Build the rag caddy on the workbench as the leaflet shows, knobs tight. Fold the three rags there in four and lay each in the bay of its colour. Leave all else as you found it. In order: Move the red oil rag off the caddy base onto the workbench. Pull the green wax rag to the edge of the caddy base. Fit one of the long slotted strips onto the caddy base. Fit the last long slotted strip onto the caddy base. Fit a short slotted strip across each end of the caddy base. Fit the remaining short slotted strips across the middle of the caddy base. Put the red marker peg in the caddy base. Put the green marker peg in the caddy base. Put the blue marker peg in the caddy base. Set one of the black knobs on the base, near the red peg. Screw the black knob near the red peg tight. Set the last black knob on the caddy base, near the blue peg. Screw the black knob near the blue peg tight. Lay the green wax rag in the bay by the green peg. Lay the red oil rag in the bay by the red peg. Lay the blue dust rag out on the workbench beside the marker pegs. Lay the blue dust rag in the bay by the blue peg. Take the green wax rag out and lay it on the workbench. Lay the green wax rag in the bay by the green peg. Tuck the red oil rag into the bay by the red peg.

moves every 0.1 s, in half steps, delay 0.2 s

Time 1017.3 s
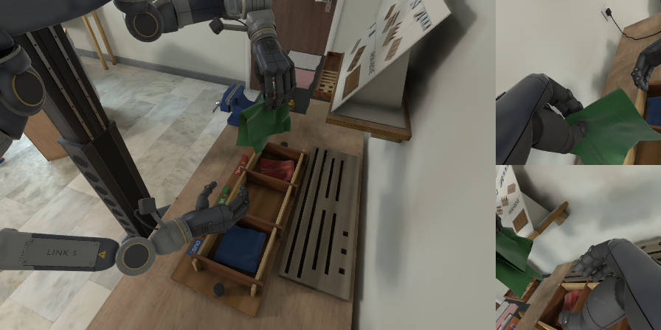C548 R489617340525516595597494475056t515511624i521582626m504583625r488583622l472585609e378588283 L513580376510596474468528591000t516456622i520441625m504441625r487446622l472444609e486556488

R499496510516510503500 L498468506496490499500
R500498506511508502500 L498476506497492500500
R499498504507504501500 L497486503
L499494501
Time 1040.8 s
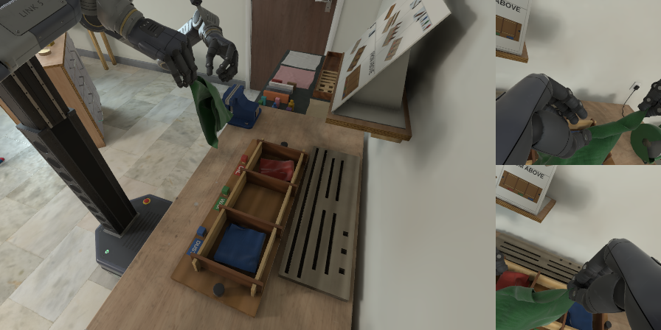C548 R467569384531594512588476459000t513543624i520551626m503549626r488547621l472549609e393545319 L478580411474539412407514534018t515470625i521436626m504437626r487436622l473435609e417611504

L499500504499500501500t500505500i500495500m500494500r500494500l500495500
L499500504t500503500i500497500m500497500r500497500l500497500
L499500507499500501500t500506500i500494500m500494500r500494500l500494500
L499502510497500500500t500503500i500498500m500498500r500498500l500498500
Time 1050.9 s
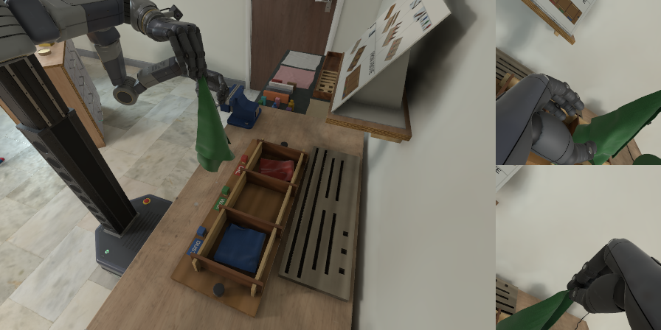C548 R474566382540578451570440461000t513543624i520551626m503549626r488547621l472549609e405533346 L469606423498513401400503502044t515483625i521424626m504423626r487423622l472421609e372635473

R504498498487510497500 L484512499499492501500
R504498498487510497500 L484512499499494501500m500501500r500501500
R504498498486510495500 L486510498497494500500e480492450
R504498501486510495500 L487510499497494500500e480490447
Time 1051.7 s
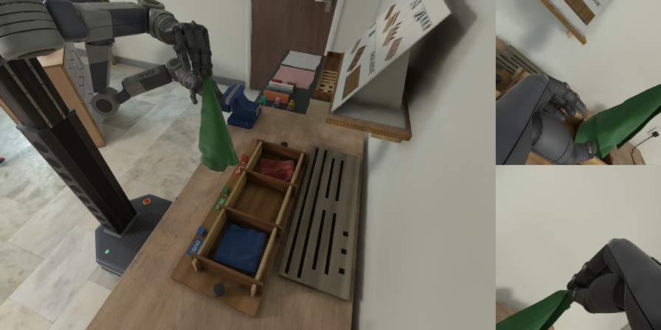C548 R477565381535564432561429465000t513543624i520551626m503549626r488547621l472549609e409534357 L465611423508510401400501492043t515483625i521424626m504424626r487424622l472421609e363632452

R497498500496502499500
hold
hold
hold
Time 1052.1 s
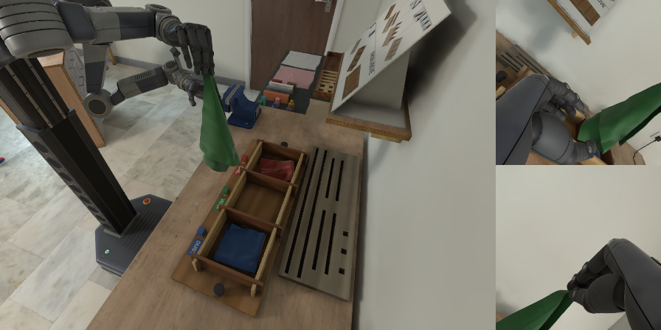C548 R478565381533559427558426467000t513543624i520551626m503549626r488547621l472549609e409535360 L464612423511509401401500489042t515482625i521425626m504424626r487424622l472422609e361630447

hold
hold
hold
hold
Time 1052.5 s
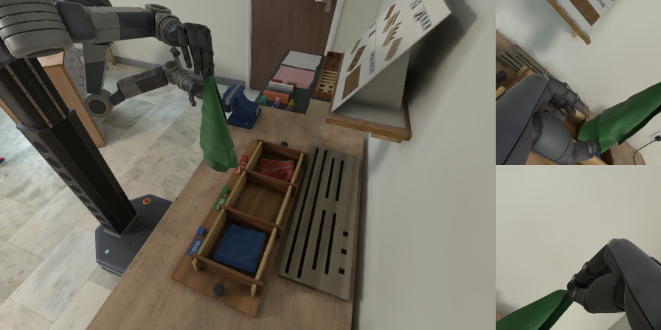C548 R478565381533559427558426467000t513543624i520551626m503549626r488547621l472549609e409535360 L464612423511509401401500489042t515482625i521425626m504424626r487424622l472422609e361630447

hold
hold
hold
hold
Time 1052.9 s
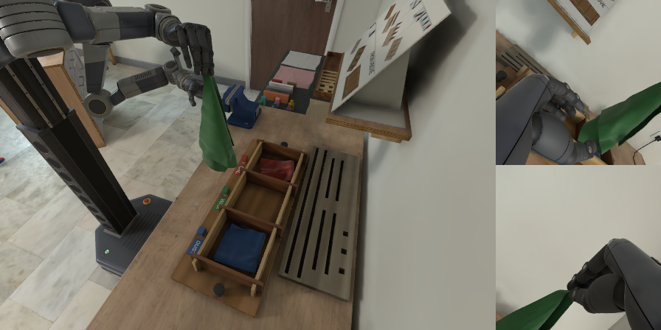C548 R478565381533559427558426467000t513543624i520551626m503549626r488547621l472549609e409535360 L464612423511509401401500489042t515482625i521425626m504424626r487424622l472422609e361630447

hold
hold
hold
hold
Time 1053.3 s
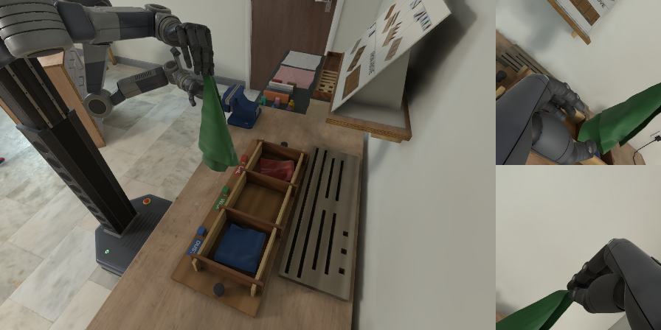C548 R478565381533559427558426467000t513543624i520551626m503549626r488547621l472549609e409535360 L464612423511509401401500489042t515482625i521425626m504424626r487424622l472422609e361630447

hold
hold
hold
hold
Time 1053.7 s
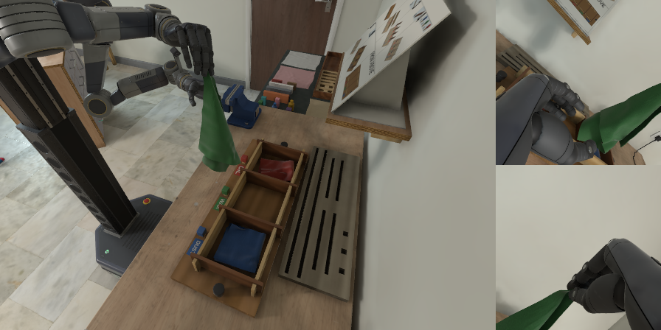C548 R478565381533559427558426467000t513543624i520551626m503549626r488547621l472549609e409535360 L464612423511509401401500489042t515482625i521425626m504424626r487424622l472422609e361630447

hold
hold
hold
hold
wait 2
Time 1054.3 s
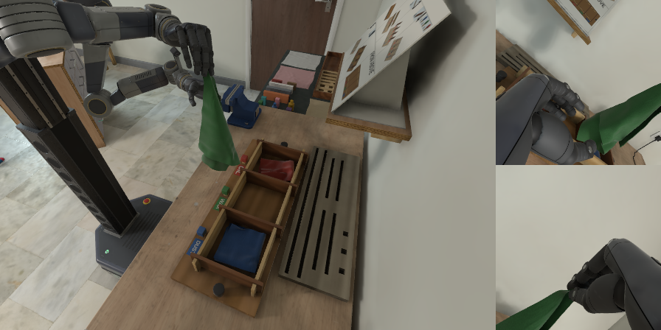C548 R478565381533559427558426467000t513543624i520551626m503549626r488547621l472549609e409535360 L464612423511509401401500489042t515482625i521425626m504424626r487424622l472422609e361630447

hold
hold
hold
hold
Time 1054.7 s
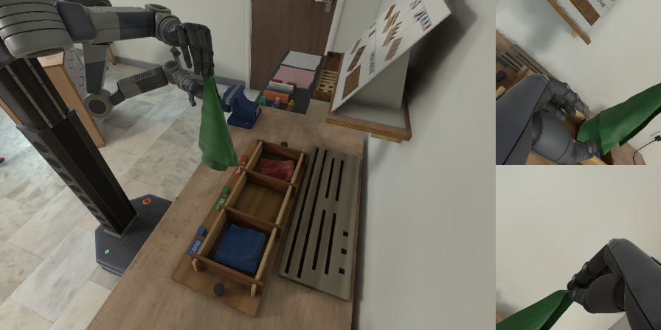C548 R478565381533559427558426467000t513543624i520551626m503549626r488547621l472549609e409535360 L464612423511509401401500489042t515482625i521425626m504424626r487424622l472422609e361630447

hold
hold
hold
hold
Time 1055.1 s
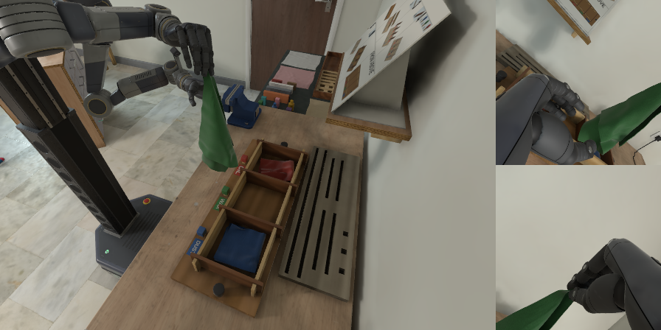C548 R478565381533559427558426467000t513543624i520551626m503549626r488547621l472549609e409535360 L464612423511509401401500489042t515482625i521425626m504424626r487424622l472422609e361630447

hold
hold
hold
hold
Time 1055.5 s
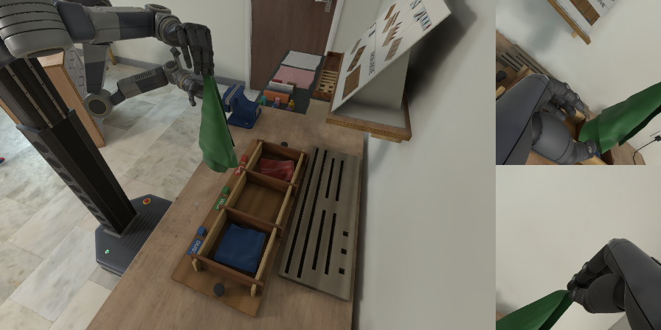C548 R478565381533559427558426467000t513543624i520551626m503549626r488547621l472549609e409535360 L464612423511509401401500489042t515482625i521425626m504424626r487424622l472422609e361630447

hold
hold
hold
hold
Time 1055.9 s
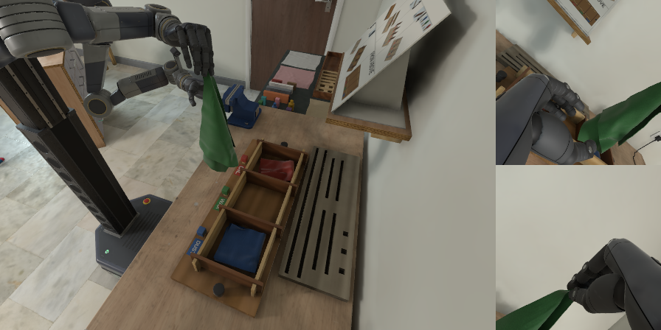C548 R478565381533559427558426467000t513543624i520551626m503549626r488547621l472549609e409535360 L464612423511509401401500489042t515482625i521425626m504424626r487424622l472422609e361630447

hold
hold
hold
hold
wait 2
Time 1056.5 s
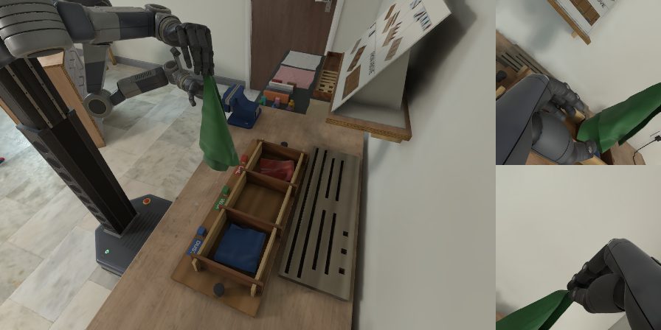C548 R478565381533559427558426467000t513543624i520551626m503549626r488547621l472549609e409535360 L464612423511509401401500489042t515482625i521425626m504424626r487424622l472422609e361630447

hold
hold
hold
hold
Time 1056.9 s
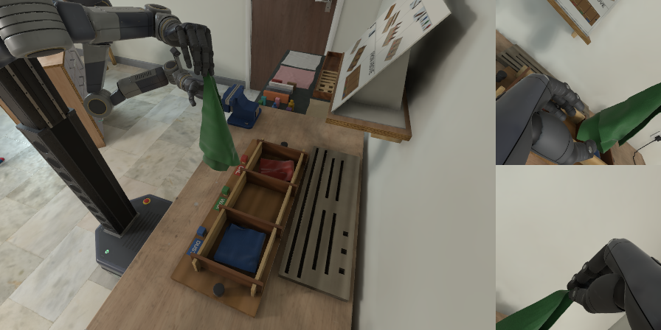C548 R478565381533559427558426467000t513543624i520551626m503549626r488547621l472549609e409535360 L464612423511509401401500489042t515482625i521425626m504424626r487424622l472422609e361630447

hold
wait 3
R496498499501498501500 L499500499499502499500
R494498498506494502500 L500500497499504499500
R493498496507490504500 L500500497499504499500
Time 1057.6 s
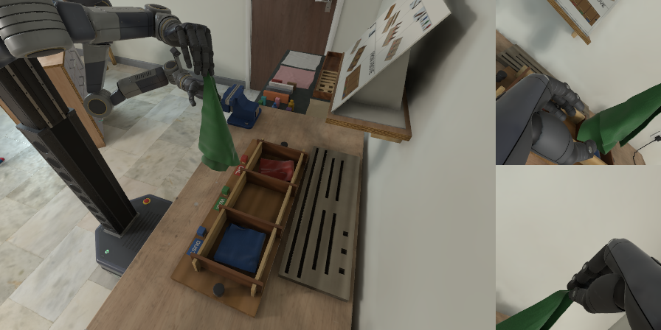C548 R477565381534560427559426467000t513543624i520551626m503549626r488547621l472549609e409535360 L464612423510508401401500490042t515482625i521425626m504424626r487424622l472422609e361630447

R490498496509486505500e488484471 L501502499497506500500
R489496498509486505500 L503502497497506500500
R489496498509486505500 L503502497499506501500
R490498496510486506500 L503502497497506500500
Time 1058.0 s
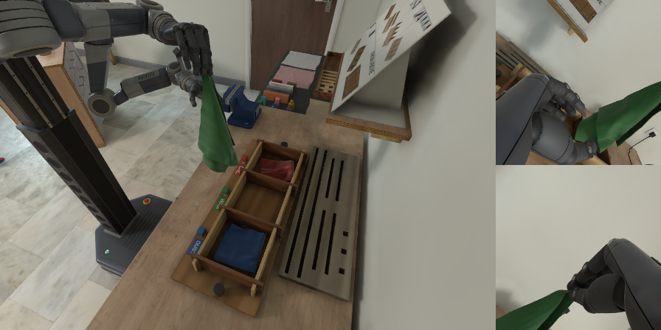C548 R476565381538565434564430468000t513543624i520551626m503549626r488547621l472549609e407532354 L464613422506507400400500494042t515482625i521425626m504424626r487424622l472422609e363632451

R490498496510486506500 L503504497499506499500
R490498496510486506500 L501502496499508499500
R490498496509486505500 L501502496497508500500
R491498498509486505500 L503502497497506500500
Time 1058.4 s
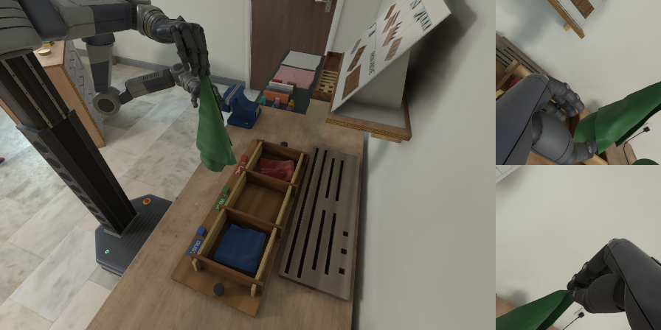C548 R475565381541572444571436470000t513543624i520551626m503549626r488547621l472549609e404531346 L465614421500505400400500500042t515482625i521425626m504424626r487424622l472422609e365633457

R490498499510486506500e488508465 L503502497497506500500
R489498498510486506500e489516461 L501502496497506500500
R490498496509486505500e488516462 L501502496497506500500
R491498495509486505500 L503502497497508500500
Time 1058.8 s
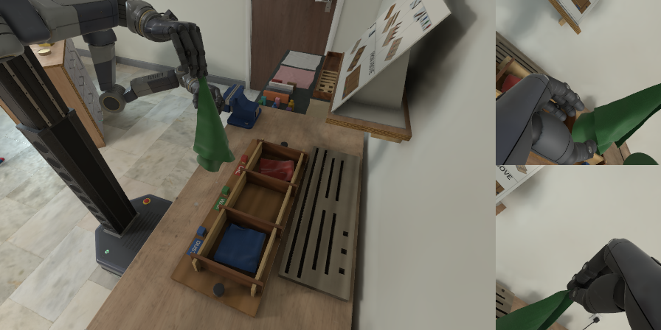C548 R473565381543577454577441474000t513543624i520551626m503549626r488547621l472549609e401532339 L466614420495503400400499505042t515482625i521425626m504424626r487424622l472422609e368634463

R491500498510486506500 L503502497497508500500
R493500499510486506500 L501502496499506499500
R491498498510486506500e488520468 L503504497499506499500
R490498496509486508500e490528467 L503502497497508500500
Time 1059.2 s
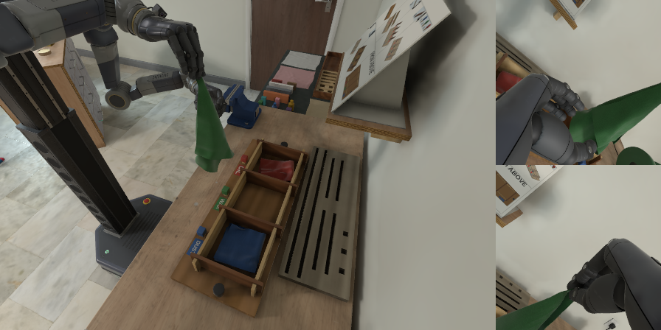C548 R472565381544582464582447478000t513543624i520550626m503549626r488547621l472549609e398534331 L467615420490501401401500510042t515482625i521425626m504424626r487424622l472422609e371635469

R490498496509486508500e488528468 L501502496497508500500
R491498498507486507500 L502502494497508500500
R491498498507486507500 L502502494497506500500
R491498498509486508500 L501504496499506501500
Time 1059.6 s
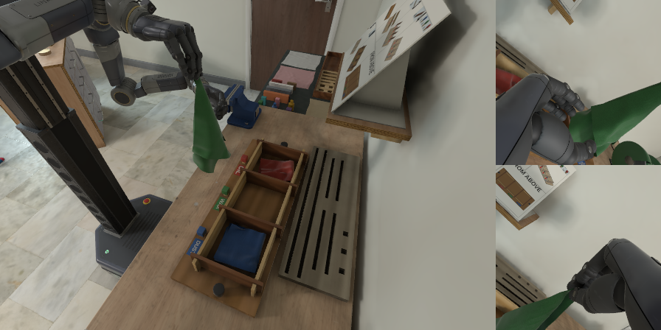C548 R471565380542587475587453484000t513543624i520550626m503549626r488547621l472549609e395539325 L468616419484499401401500516042t515482625i521425626m504424626r487424622l472422609e374634477

R491500498509488508500 L503504497499508501500
R491500498509488508500 L504504496497508500500
R493498499509486508500 L504502496497508500500
R494498498509486508500i500487495 L502502494497508500500
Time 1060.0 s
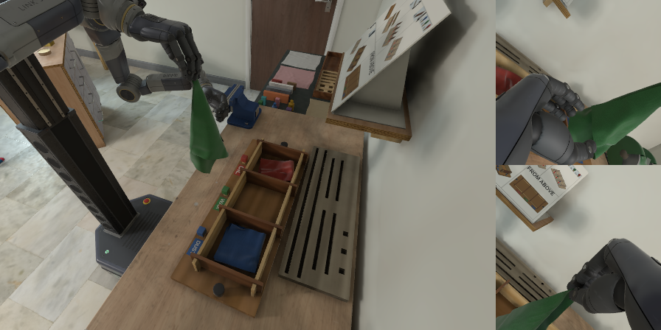C548 R469565380539591484591459490000t513543624i520550626m503550626r488547621l472549609e392542320 L469617418478498402402500522042t515482625i521425626m504424626r487424622l472422609e378634482

R493498496508486509500 L501504496497508500500
R493498496508486509500m502493496 L501504496497508500500
R491498498509488508500 L502502494497508500500
R493500499509488508500 L502502494497508500500
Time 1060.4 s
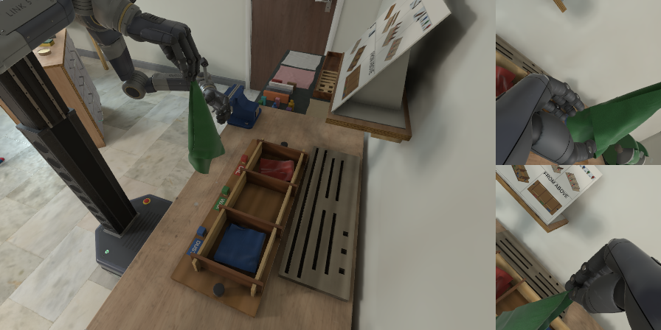C548 R468565380534594494594466497000t513543624i523548625m503550626r488547621l472549609e389545316 L470618417472495404404500528042t515482625i521425626m504424626r487424622l472422609e383632486

R493500499508486509500m501492496e489510488 L504504496499508501500
R493500499508486509500 L504504496499508501500
R491498498508488509500 L502504494497508500500
R491498498508488509500 L502504494497508500500
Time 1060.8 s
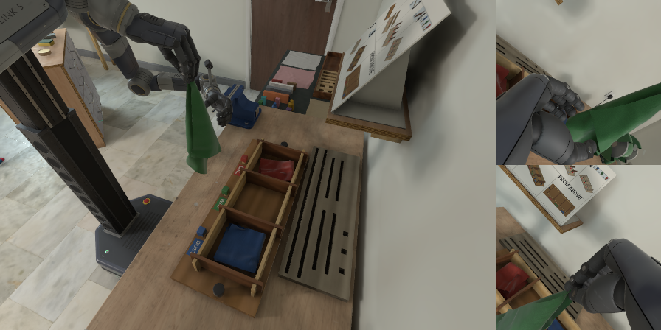C548 R467565380527596503596473505000t513543624i524548625m504550627r488547621l472549609e387547313 L471618415466494406406500534042t515482625i521425626m504424626r487424622l472422609e388631489

R494498498509488508500 L502502494497508500500
R496500499507490507500 L501502496497506500500
R496500499504492504500 L500500497499504501500
hold
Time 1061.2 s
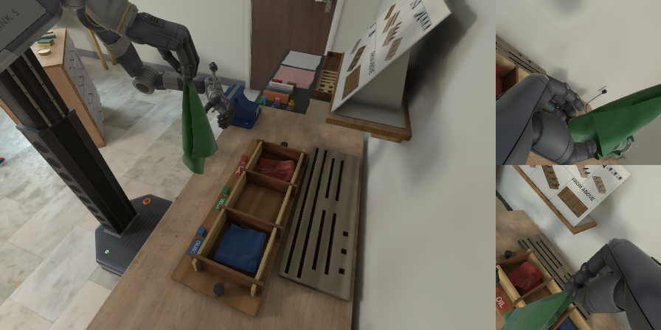C548 R466566380520597511597479512000t513543624i523548625m504550627r488547621l472549609e386550312 L472619414461492409408500540042t515482625i521425626m504424626r487424622l472422609e393629491

R494498500
hold
hold
hold
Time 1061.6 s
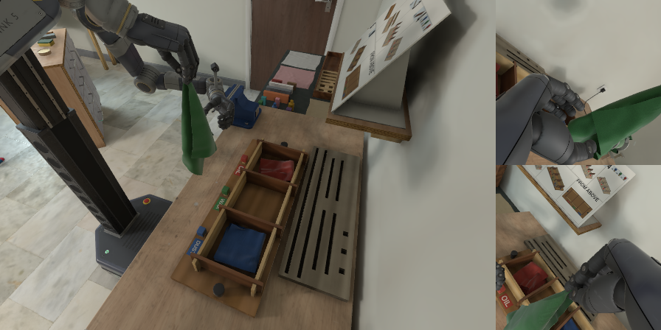C548 R466566380519597512597479514000t513543624i523548625m504550627r488547621l472549609e386551312 L472619414460491409409500540042t515482625i521425626m504424626r487424622l472422609e393629491

hold
hold
hold
hold
hold
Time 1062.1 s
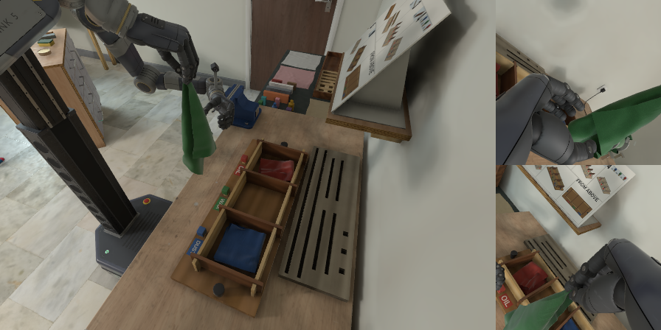C548 R466566380520597512597479514000t513543624i523548625m504550627r488547621l472549609e386551312 L472619414460491409408499540042t515482625i521425626m504424626r487424622l472422609e393629491

hold
hold
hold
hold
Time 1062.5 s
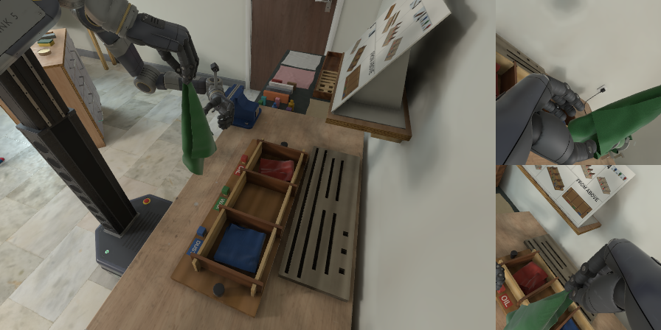C548 R466566380520597512597479514000t513543624i523548625m504550627r488547621l472549609e386551312 L472619414460491409408500540042t515482625i521425626m504424626r487424622l472422609e393629491

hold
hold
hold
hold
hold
